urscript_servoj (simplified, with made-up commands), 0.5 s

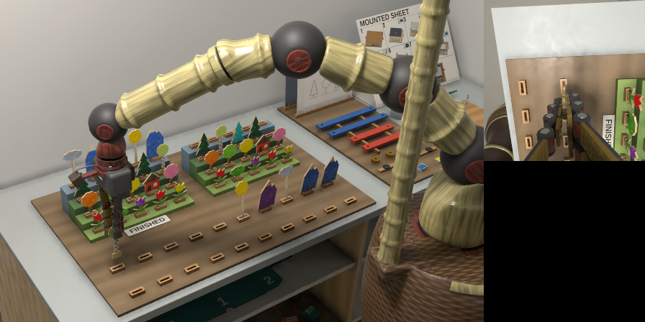R joints -72 45 18 58 1 58 143, 262 725 128, -1 1 -100, 95 33 0, 3. Torso joints 258. Base. Camera -1031 849 1155, 80 -26 -55, -28 -96 4
servoj([-1.2578, 0.7887, 0.3123, 1.0158, 0.0099, 1.0136, 2.4908])
rq_move(249)
set_torso([0.258])
set_base([0.000, 0.000, 0.0000])

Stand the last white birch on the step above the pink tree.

servoj([-1.1535, 0.5722, 0.3840, 1.2262, 0.0114, 0.9545, 2.3854])
rq_move(255)
